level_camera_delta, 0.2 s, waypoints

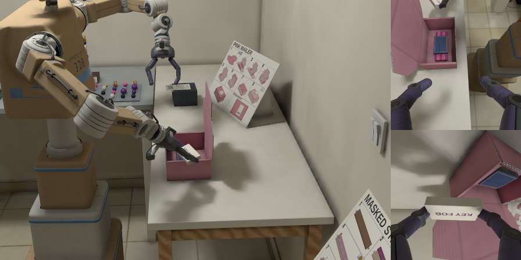R -35 829 1682, 59 65 48, -51 -16 85, 72, tips 0 -48 146, 0 41 146. L -129 705 2049, 3 83 -56, -100 -1 -7, 78, tips 0 47 146, 0 -47 147. Base. Camera 960, 0 41 91, 100 1 0

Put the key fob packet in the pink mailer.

R484499593495500503486t500528496i500457487 L500500500502500500501t500500500i500500500 B499500500
